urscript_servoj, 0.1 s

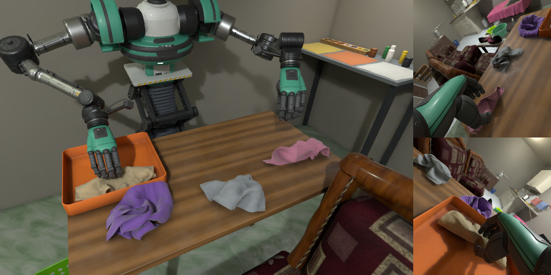R joints 39 80 -52 120 22 -43 68, 525 -317 41, 25 -1 -97, 97 -3 25, 27, tips 15 26 124, 21 68 125, 4 68 125, -12 68 122, -28 70 109. L joints 68 45 -44 91 66 -73 2, 618 206 156, -1 0 -100, -86 50 1, 44, tips 15 -17 124, 21 -77 125, 4 -77 125, -13 -78 122, -28 -79 110. Torso joints 199. Base. Camera 1140 -333 541, -73 38 -56, 46 89 1
servoj([0.6812, 1.3922, -0.9020, 2.0924, 0.3846, -0.7574, 1.1816]) # right
rq_move(183) # right
set_thumb([0.015, 0.026, 0.124]) # right
set_index([0.021, 0.068, 0.125]) # right
set_middle([0.004, 0.068, 0.125]) # right
set_ring([-0.012, 0.068, 0.122]) # right
set_little([-0.028, 0.070, 0.109]) # right
servoj([1.1795, 0.7939, -0.7724, 1.5855, 1.1456, -1.2774, 0.0329]) # left
rq_move(137) # left
set_thumb([0.015, -0.017, 0.124]) # left
set_index([0.021, -0.077, 0.125]) # left
set_middle([0.004, -0.077, 0.125]) # left
set_ring([-0.013, -0.078, 0.122]) # left
set_little([-0.028, -0.079, 0.110]) # left
set_torso([0.199])
set_base([0.000, 0.000, 0.0000])

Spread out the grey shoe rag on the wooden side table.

servoj([0.7118, 1.4085, -0.8920, 2.1064, 0.4824, -0.7761, 1.1158]) # right
rq_move(171) # right
set_thumb([0.015, 0.024, 0.124]) # right
set_index([0.021, 0.070, 0.125]) # right
set_middle([0.004, 0.070, 0.125]) # right
set_ring([-0.012, 0.071, 0.122]) # right
set_little([-0.028, 0.073, 0.109]) # right
rq_move(136) # left
set_index([0.021, -0.076, 0.125]) # left
set_middle([0.004, -0.076, 0.125]) # left
set_little([-0.028, -0.080, 0.110]) # left
set_base([0.000, 0.000, -0.0001])
